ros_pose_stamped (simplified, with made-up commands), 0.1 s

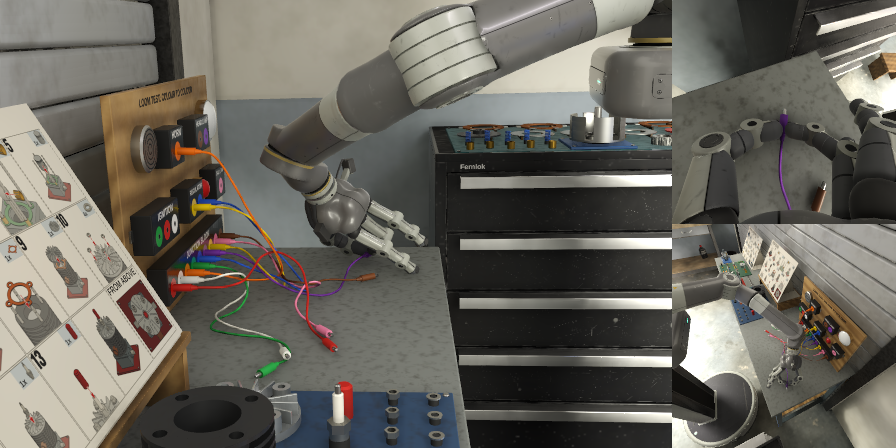R 524 -184 22, -33 -57 -75, -92 37 13, 2, tips 0 -14 160, 30 94 176, 0 11 161, -30 97 176. Base. Camera 275 1131 411, 22 -94 -24, -97 -22 -3
pose: {position: {x: 0.5245, y: -0.1841, z: 0.0222}, orientation: {x: 0.542, y: -0.762, z: 0.147, w: 0.323}}
gripper: {position: 0.0022}
thumb: {thumb_x: 0.0000, thumb_y: -0.0141, thumb_z: 0.1596}
index: {index_x: 0.0303, index_y: 0.0943, index_z: 0.1762}
middle: {middle_x: 0.0000, middle_y: 0.0113, middle_z: 0.1613}
ring: {ring_x: -0.0303, ring_y: 0.0967, ring_z: 0.1756}
base: {forward: 0.0000, left: 0.0000, turn_left: 0.000}

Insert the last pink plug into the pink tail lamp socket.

pose: {position: {x: 0.5231, y: -0.1833, z: 0.0128}, orientation: {x: 0.541, y: -0.763, z: 0.149, w: 0.320}}
gripper: {position: 0.0000}
thumb: {thumb_x: 0.0000, thumb_y: -0.0006, thumb_z: 0.1506}
index: {index_x: 0.0303, index_y: 0.0951, index_z: 0.1761}
middle: {middle_x: 0.0000, middle_y: -0.0097, middle_z: 0.1473}
ring: {ring_x: -0.0303, ring_y: 0.0950, ring_z: 0.1756}
base: {forward: 0.0002, left: 0.0000, turn_left: 0.000}
